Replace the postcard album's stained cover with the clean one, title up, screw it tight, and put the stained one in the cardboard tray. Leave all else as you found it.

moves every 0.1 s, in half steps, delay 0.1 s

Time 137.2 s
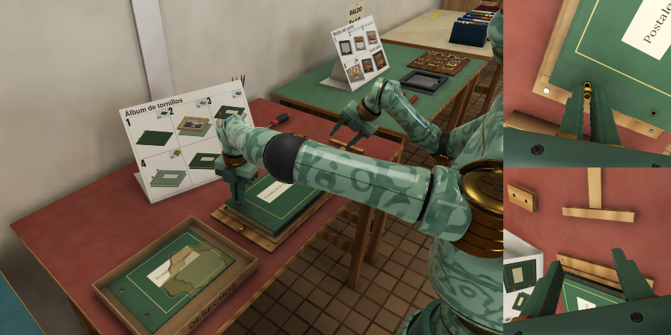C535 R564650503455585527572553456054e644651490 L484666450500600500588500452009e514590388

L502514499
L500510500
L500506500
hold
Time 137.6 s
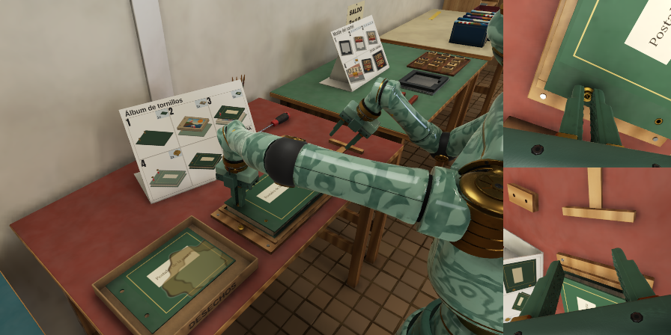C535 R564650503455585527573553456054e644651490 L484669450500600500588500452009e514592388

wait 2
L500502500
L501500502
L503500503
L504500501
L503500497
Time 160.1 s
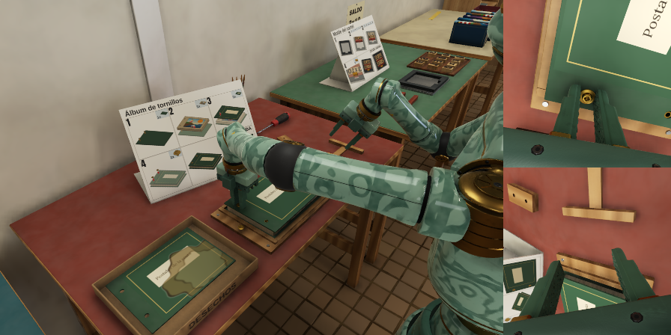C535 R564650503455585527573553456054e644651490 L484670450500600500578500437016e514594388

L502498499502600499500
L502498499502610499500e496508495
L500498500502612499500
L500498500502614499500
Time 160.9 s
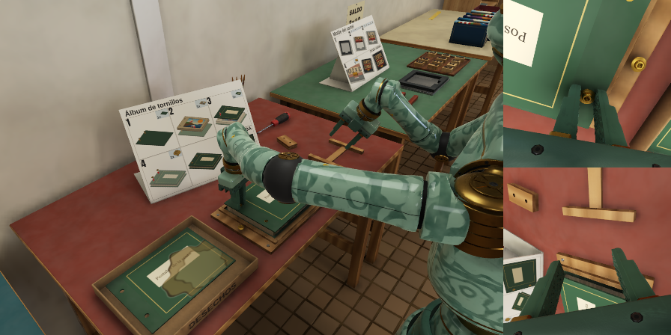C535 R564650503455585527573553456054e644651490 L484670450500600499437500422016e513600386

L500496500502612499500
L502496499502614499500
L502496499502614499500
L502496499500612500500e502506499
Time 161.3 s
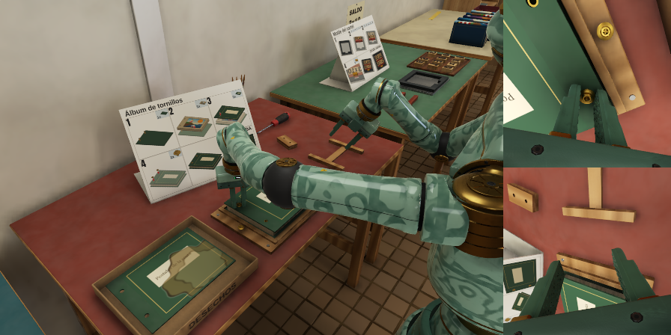C535 R564650503455585527573553456054e644651490 L484671450500600500400500495016e513602385

L502496499500612500500
L502496499500614500500
L502496499502614499500
L502496499502612499500e499506498
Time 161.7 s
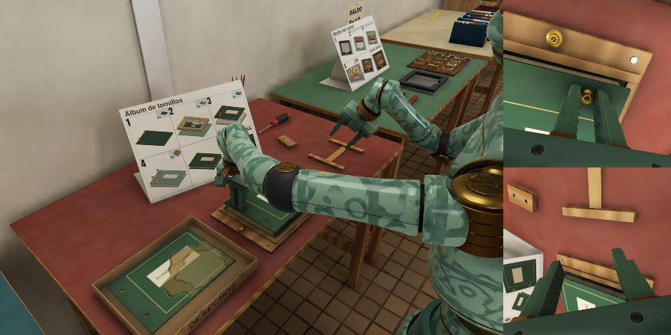C535 R564650503455585527573553456054e644651490 L484671450500600500429500571016e513604385

L502496499502612499500
L503496501502612499500
L503496501502614499500
L502496499502614499500
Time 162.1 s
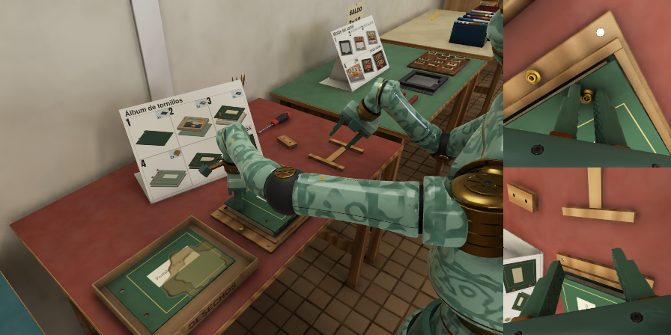C535 R564650503455585527573553456054e644651490 L484671450500600500505500600016e514607385

L502496499503612501500e499502496
L502496499502612499500
L502496499502612499500
L502496499502612499500
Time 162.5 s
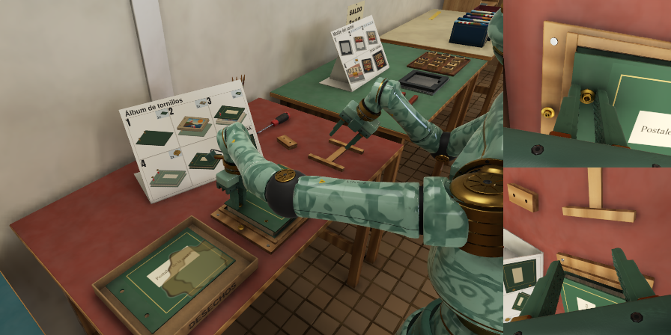C535 R564650503455585527573553456054e644651490 L484671450500600500578500563016e514608385

L502496499502588499500
L501496497500544500500
hold
hold
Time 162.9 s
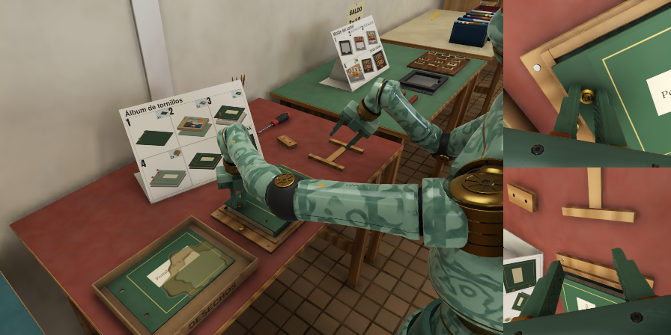C535 R564650503455585527573553456054e644651490 L484671450500600500598500517016e514610384

hold
hold
L499494498
L499492498
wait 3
L501494497500500500510
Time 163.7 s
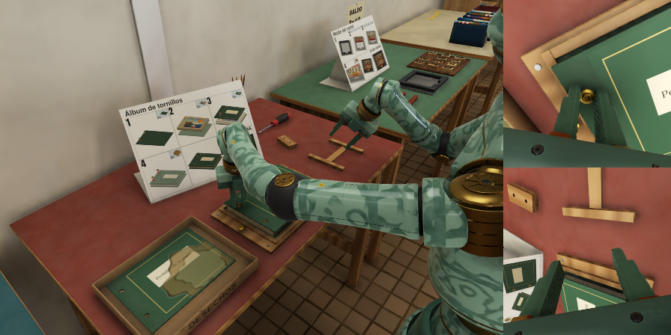C535 R564650503455585527573553456054e644651490 L484670450500600500598500518016e514610384

L501496497
hold
hold
L503500501500476500500
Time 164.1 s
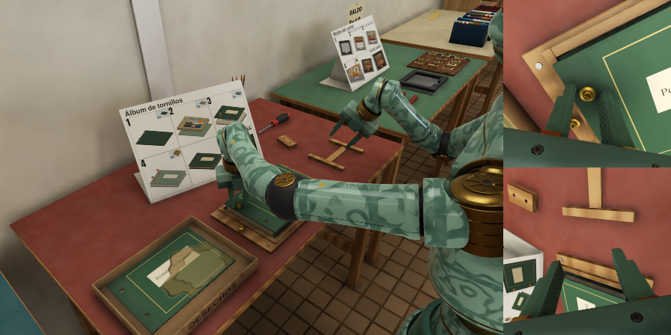C535 R564650503455585527573553456054e644651490 L484670450500600500598500518026e514610384

L502500499500432500500
L502498499500400500500e496488499
L500498500500388500500
L500498500500386500500
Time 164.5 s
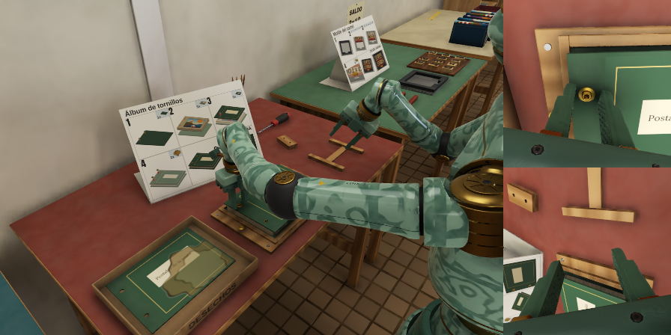C535 R564650503455585527573553456054e644651490 L484670450500600500576500565026e514609384

L502498499500386500500
L502498499500388500500
L502500499500388500500e497486503
L500500500498388501500
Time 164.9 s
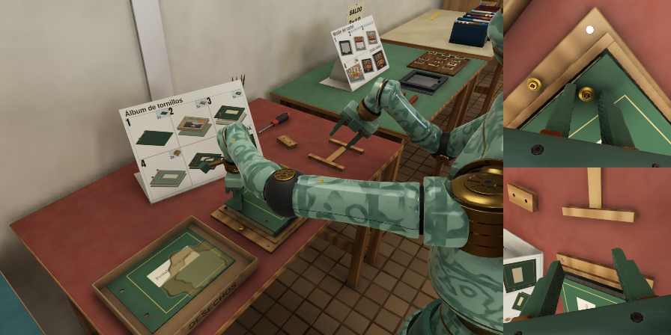C535 R564650503455585527573553456054e644651490 L484670450500600500502500600026e513607384

L499498498498388501500
L502498499500388500500
L502498499500388500500
L501498497499388498500e499486503
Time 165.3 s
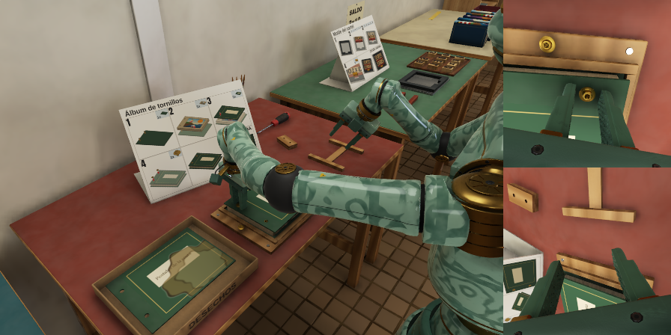C535 R564650503455585527573553456054e644651490 L484670450500600500427500569026e513605384

L502498499500386500500
L500498500500386500500
L500500500500388500500
L502500499500388500500
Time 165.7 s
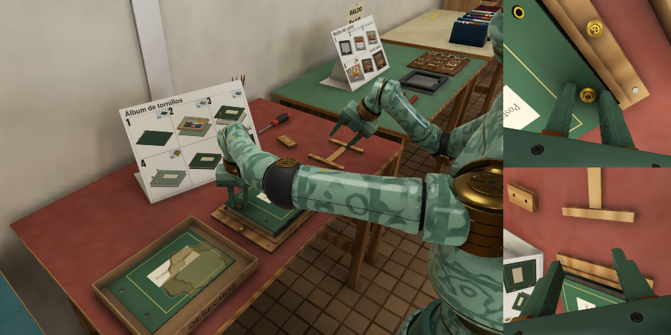C535 R564650503455585527573553456054e644651490 L484670450500600500400500491026e513602385

L502498499500388500500e497482505
L501498497499388498500
L500498500499388498500
L500498500498388501500
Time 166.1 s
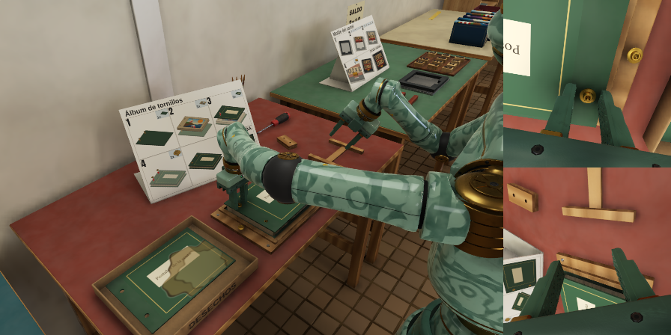C535 R564650503455585527572553456054e644651490 L484670450500600500439500420026e513599385

L502498499498386501500
L501498497500386500500e499484504
L501500497500388500500
L500498500500388500500
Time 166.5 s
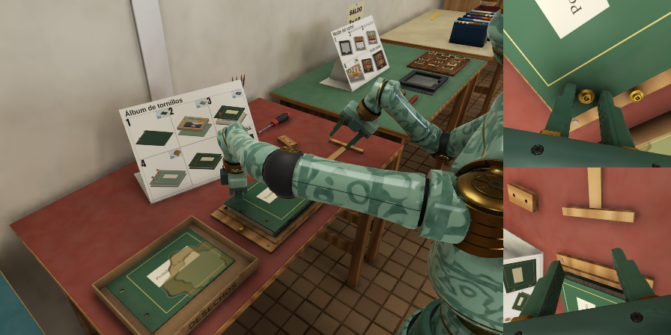C535 R564650503455585527573553456054e644651490 L484670450500600500519500402026e513597386

L502500499498388501500
L502498499500412500500
L500498500500458500500
L499498498500490500500
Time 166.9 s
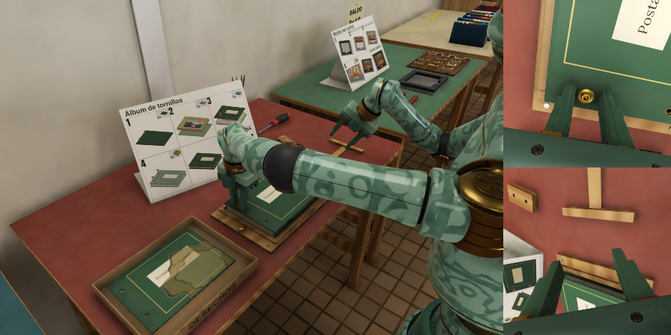C535 R564650503455585527573553456054e644651490 L484670450500600500578500437026e513594387

hold
hold
L502500499500500500474
hold
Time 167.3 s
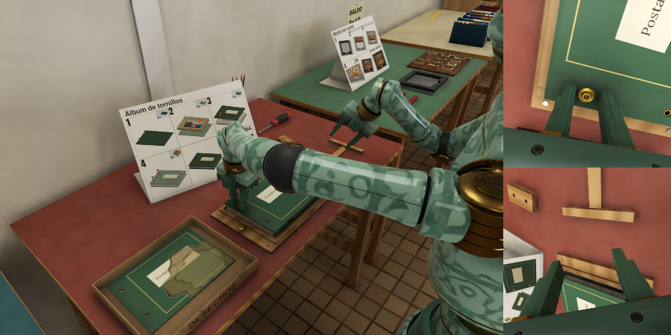C535 R564650503455585527573553456054e644651490 L484670450500600500578500438026e513594387

hold
hold
L502498499500526500500e501496502
L502498499500570500500
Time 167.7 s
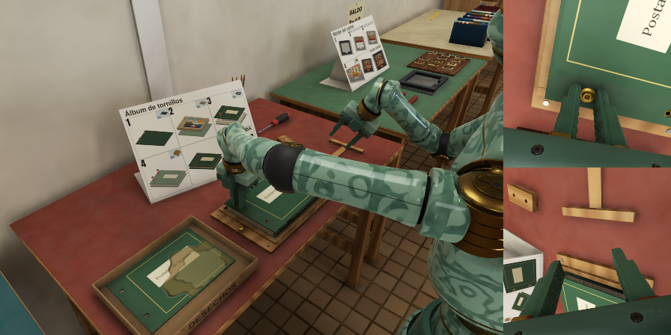C535 R564650503455585527573553456054e644651490 L484670450500600500577500437016e513594387

L502498499500602500500
L502498499502612499500
L502498499502612499500
L502498499501612497500e499510498
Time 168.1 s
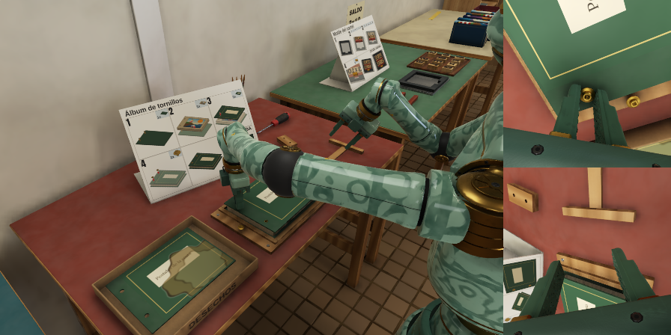C535 R564650503455585527573553456054e644651490 L484670450500600500515500401016e513596386

L502498499499612498500
L502498499500612500500
L502498499502612499500
L502498499502614499500
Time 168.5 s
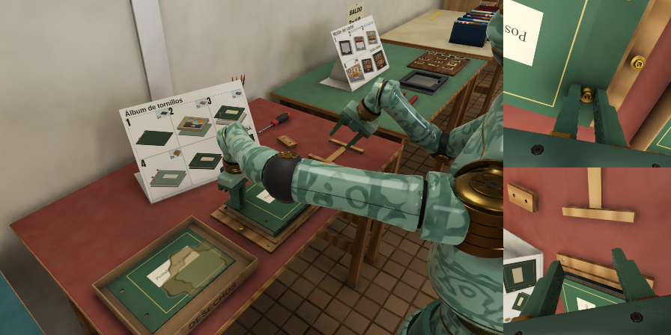C535 R564650503455585527573553456054e644651490 L484670450500600500437500423016e513599386

L502498499500614500500e501508497
L502502499501612502500
L502500499500612500500
L502500499500614500500
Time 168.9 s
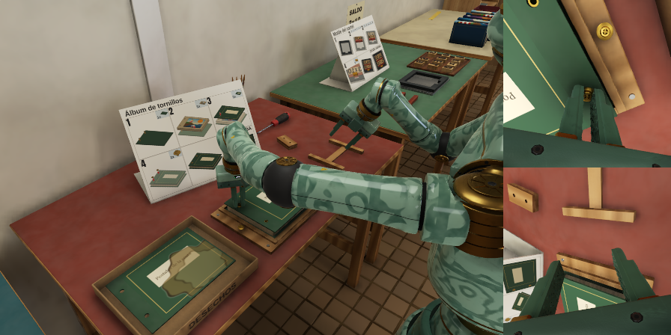C535 R564650503455585527573553456054e644651490 L484670450500600500400500495010e513601385

L502500499500614500500
L502500499502612499500e502506499
L502500499502612499500
L502500499500612500500
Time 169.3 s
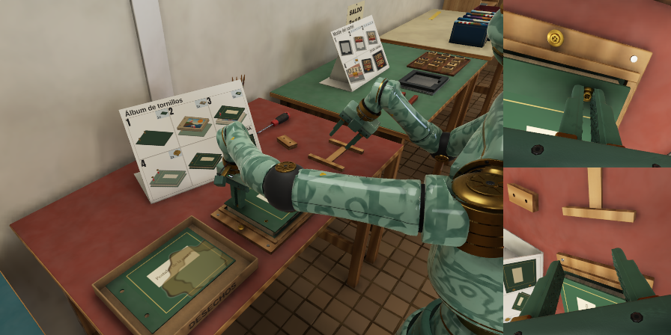C535 R564650503455585527573553456054e644651490 L484670450500600500430500571010e513604385

L500500500500614500500
L500500500502614499500
L500500500502612499500
L500500500502612499500e499506496
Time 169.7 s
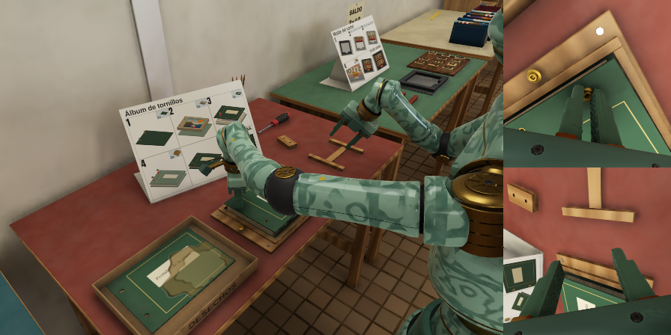C535 R564650503455585527573553456054e644651490 L484670450500600500506500600010e514607385

L500500500502612499500
L500500500502612499500
L500500500503612501500
L500498500503614501500
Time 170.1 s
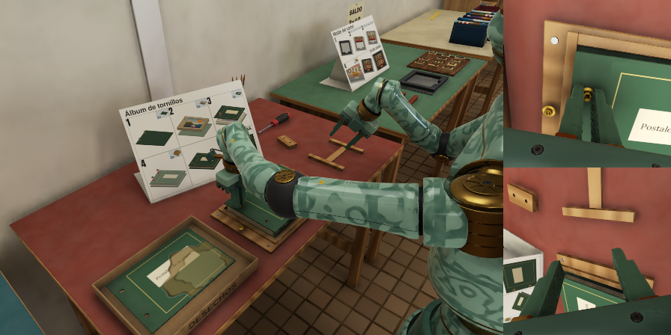C535 R564650503455585527572553456054e644651490 L484670450500600499578500563010e514608385

L500498500502588499500
L500498500500544500500
hold
hold
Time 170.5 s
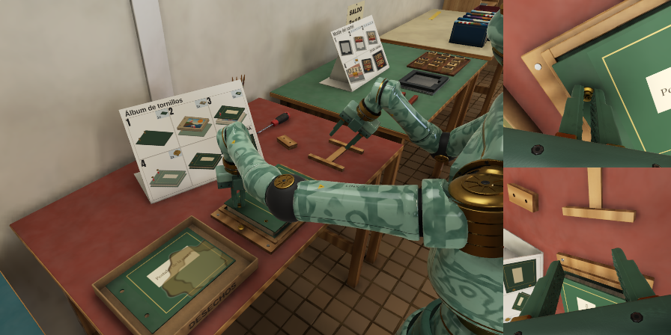C535 R564650503455585527572553456054e644651490 L484670450500600500599500516010e514610384

L500498500500500500516
Le500492500
hold
hold
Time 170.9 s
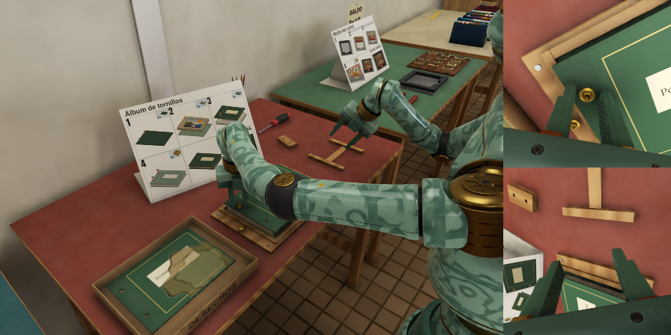C535 R564650503455585527573553456054e644651490 L484670450500600500599500516026e514610384

hold
hold
L502500499500492500500
L502500499500452500500
L501500497500412500500
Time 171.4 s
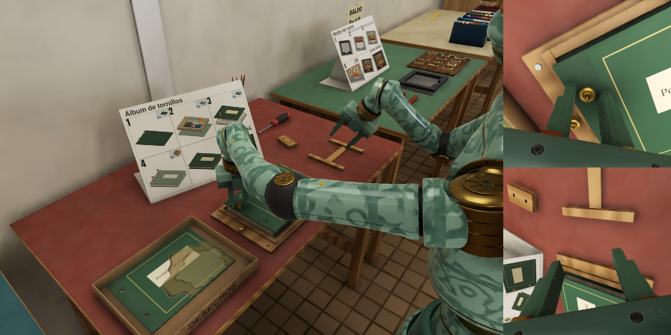C535 R564650503455585527573553456054e644651490 L484670450500600500598500519026e514609384

L499500498500392500500
L500500500500388500500
L503498501500386500500e497486503
L502498499498386501500
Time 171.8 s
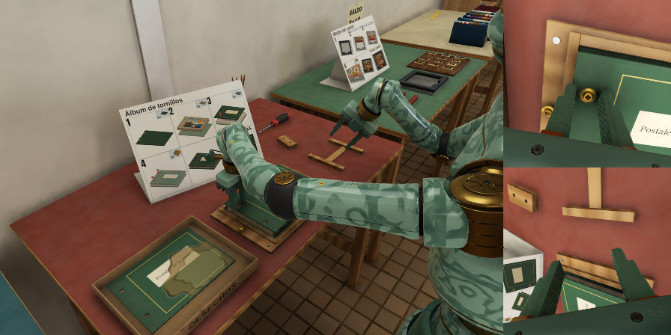C535 R564650503455585527573553456054e644651490 L484670450500600500561500579026e514609384

L499498498498388501500
L502500499500388500500
L502498499500388500500
L502498499500388500500e497486503
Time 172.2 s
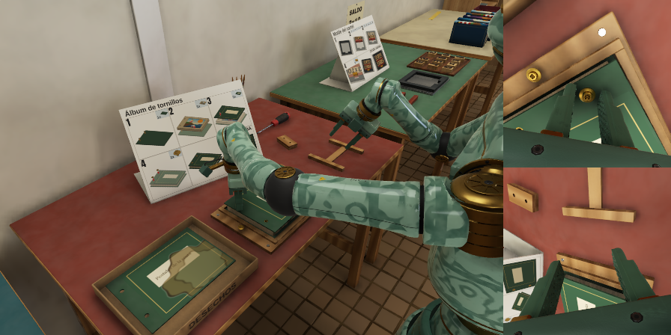C535 R564650503455585527573553456054e644651490 L484670450500600500481500598026e513606384

L500498500500386500500
L500498500500386500500
L502498499499388498500
L501500497497388499500
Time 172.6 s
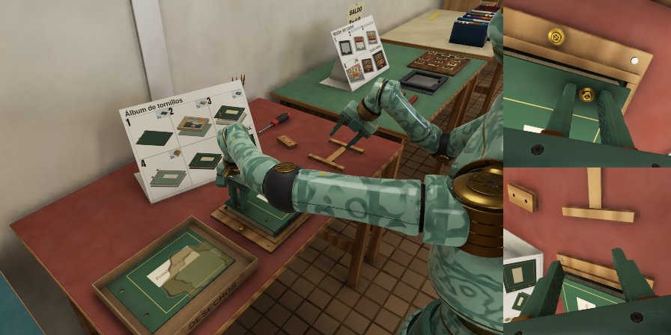C535 R564650503455585527573553456054e644651490 L484670450500600500414500552026e513604384

L502500499498388501500e499484504
L502498499500388500500
L500498500500386500500
L499498498500386500500
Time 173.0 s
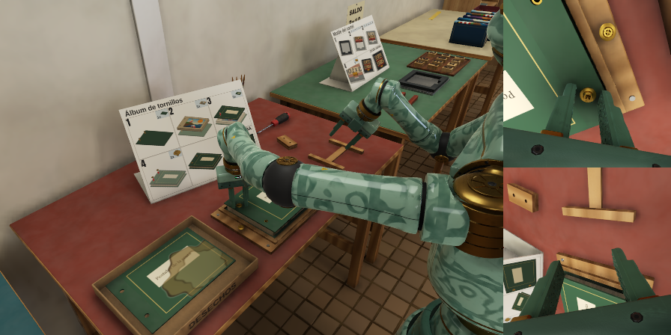C535 R564650503455585527572553456054e644651490 L484670450500600500404500472026e513601385

L502498499500388500500
L502498499500388500500e501484504
L502500499500388500500
L499498498498388501500
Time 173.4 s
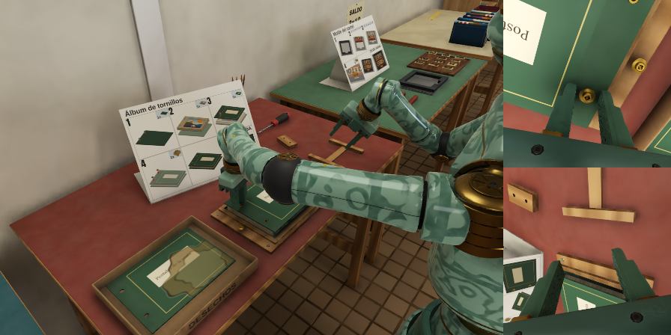C535 R564650503455585527573553456054e644651490 L484670450500600500457500410026e513599385

L501500497497388499500
L502498499500386500500e501480504
L500498500500386500500
L500498500500396500500
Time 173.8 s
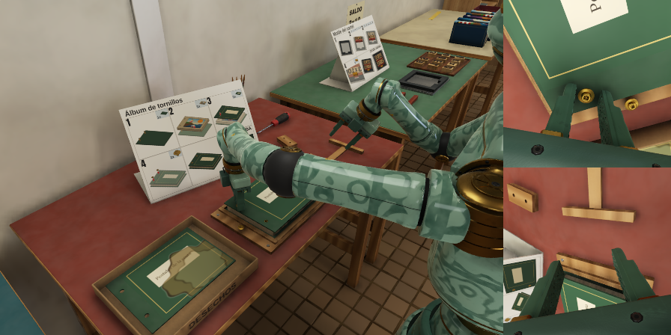C535 R564650503455585527573553456054e644651490 L484670450500600500539500408026e513596387

L502498499500434500500
hold
hold
hold
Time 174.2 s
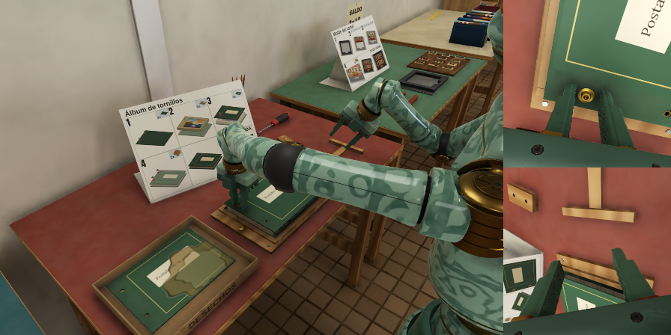C535 R564650503455585527573553456054e644651490 L484670450500600500579500438026e513594387

L500500500
L500500500500500500474
hold
hold
hold
